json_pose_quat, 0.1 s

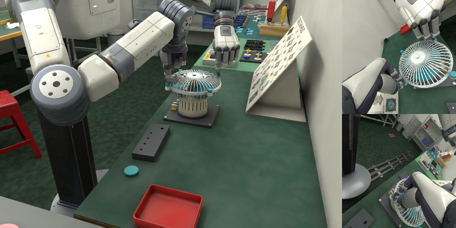R 364 -63 147, 0 0 -100, -35 94 0, 0, tips 14 37 125, 17 49 125, 7 43 72, -10 41 64, -21 40 57. L 496 64 146, 0 0 -100, -34 94 0, 0, tips 14 -38 125, 18 -49 125, 6 -43 72, -10 -40 64, -21 -40 58. Base. Camera 628 -820 459, -28 83 -48, 95 32 0
{"right": {"position": [0.364, -0.063, 0.147], "rotation": [0.001, -0.176, 0.984, -0.002], "gripper": 0.000, "thumb": [0.014, 0.037, 0.125], "index": [0.017, 0.049, 0.125], "middle": [0.007, 0.043, 0.072], "ring": [-0.010, 0.041, 0.064], "little": [-0.021, 0.040, 0.057]}, "left": {"position": [0.496, 0.064, 0.146], "rotation": [0.001, 0.172, -0.985, -0.001], "gripper": 0.000, "thumb": [0.014, -0.038, 0.125], "index": [0.018, -0.049, 0.125], "middle": [0.006, -0.043, 0.072], "ring": [-0.010, -0.040, 0.064], "little": [-0.021, -0.040, 0.058]}, "base": [0.000, 0.000, 0.000]}

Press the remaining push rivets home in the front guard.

{"right": {"position": [0.364, -0.063, 0.143], "rotation": [0.002, -0.175, 0.984, -0.002], "thumb": [0.015, 0.041, 0.124], "index": [0.017, 0.050, 0.125], "middle": [0.007, 0.043, 0.071], "ring": [-0.010, 0.041, 0.063], "little": [-0.021, 0.039, 0.058]}, "left": {"position": [0.497, 0.063, 0.144], "thumb": [0.015, -0.041, 0.124], "index": [0.017, -0.051, 0.125], "middle": [0.006, -0.043, 0.073]}}
